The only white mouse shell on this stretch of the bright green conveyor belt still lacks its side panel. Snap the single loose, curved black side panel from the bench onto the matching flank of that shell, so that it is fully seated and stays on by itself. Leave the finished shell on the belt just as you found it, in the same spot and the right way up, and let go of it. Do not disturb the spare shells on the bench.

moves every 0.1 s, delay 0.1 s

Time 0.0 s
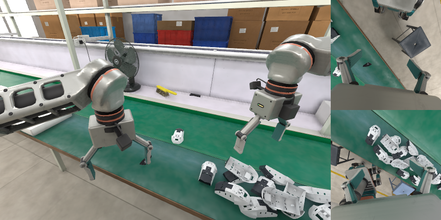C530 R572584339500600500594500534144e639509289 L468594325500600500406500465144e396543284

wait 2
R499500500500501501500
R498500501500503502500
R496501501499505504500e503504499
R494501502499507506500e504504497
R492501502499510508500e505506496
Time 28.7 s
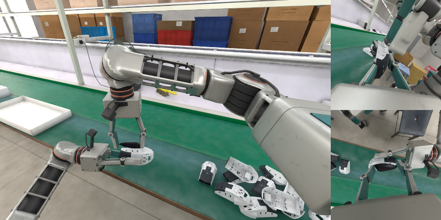C530 R469591349498600500400498496075e552542340 L475607346600503494495474403014e408611266

R500502500
hold
hold
R500501500500500499500
R500503500
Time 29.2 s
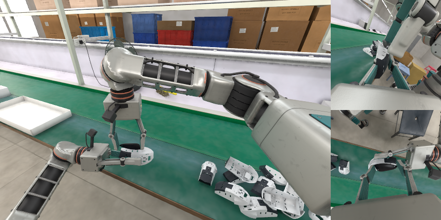C530 R469592349499600501400499496075e552543340 L475607346600503494495474403014e408611266

R499506501501500497500
R499509502501500496500
R498509501501500496500
R499508501501500497500
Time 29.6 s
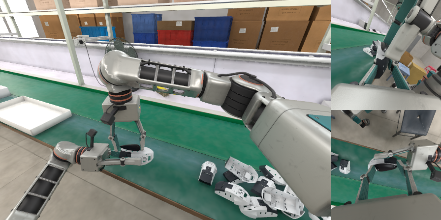C530 R469594350501600501400501496075e550543340 L474607346600503494495474403014e408611266

R500507500
R500506500
R500505500
R500503500500500500509
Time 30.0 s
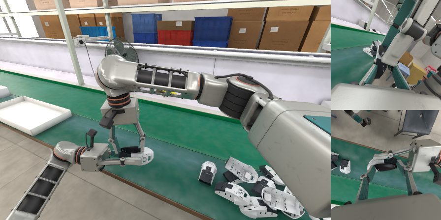C530 R469596350504600502400504496075e549544340 L475607346600503494495474403014e408611266

hold
hold
hold
hold
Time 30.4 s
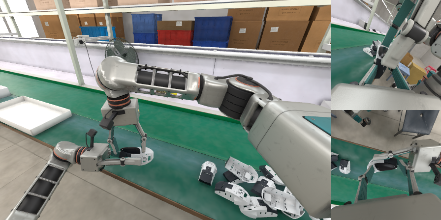C530 R469597350504600502400504496084e549544340 L475607346600503494495474403014e408611266

R501497501
R503492501500500501500
R506484501499500503500
R508478501499500504500
R507479501499501504500
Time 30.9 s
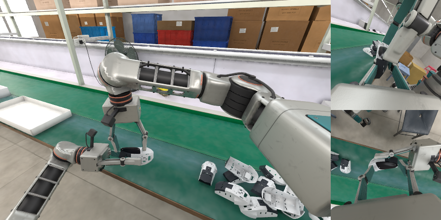C530 R470594350502600501400502496084e550543340 L475607346600503494495474403014e408611266

R505485500500500503500
R503493500
hold
hold
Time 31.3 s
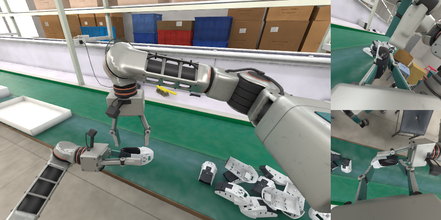C530 R472589350499600501400499496084e554541340 L475607346600503494495474403014e408611266

R500499500
hold
R500500500500500500460
R500501500500500500460
R500503500500500500460
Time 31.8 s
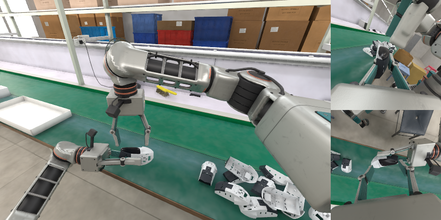C530 R472589350499600501400499496080e554540340 L475607346600503494495474403014e408611266

R500506500500500500460
R500510500500500500460
R500513500500500500460
R500514500500500500460
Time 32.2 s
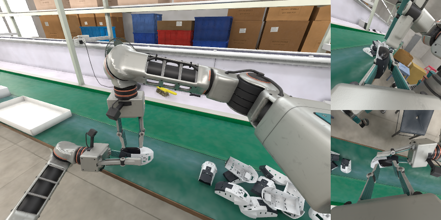C530 R472590350499600501400499496044e555542340 L475607346600503494495474403014e408611266

R499514500500500500460
R499514501
R499514501500500500474
R500514500
